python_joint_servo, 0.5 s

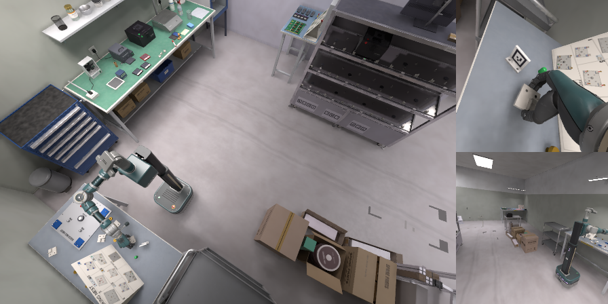R joints 83 12 -105 88 70 -38 21, 509 181 884, 0 0 -100, 42 91 0, 53, tips 15 12 124, 24 81 125, 7 81 125, -10 41 58, -21 41 52. Torso joints 718. Base. Camera 88 843 2585, -36 -21 -91, -51 86 1
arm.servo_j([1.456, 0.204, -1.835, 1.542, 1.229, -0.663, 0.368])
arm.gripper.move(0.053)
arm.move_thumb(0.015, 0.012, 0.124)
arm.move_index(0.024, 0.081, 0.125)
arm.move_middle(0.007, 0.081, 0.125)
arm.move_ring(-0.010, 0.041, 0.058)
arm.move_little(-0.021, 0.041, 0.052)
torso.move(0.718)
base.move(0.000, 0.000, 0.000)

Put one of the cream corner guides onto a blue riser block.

arm.servo_j([1.571, 0.453, -1.770, 1.744, 1.504, -0.728, 0.043])
arm.gripper.move(0.038)
arm.move_thumb(0.016, 0.027, 0.123)
arm.move_index(0.023, 0.073, 0.124)
arm.move_middle(0.006, 0.072, 0.123)
arm.move_ring(-0.011, 0.042, 0.057)
arm.move_little(-0.022, 0.042, 0.051)
torso.move(0.715)
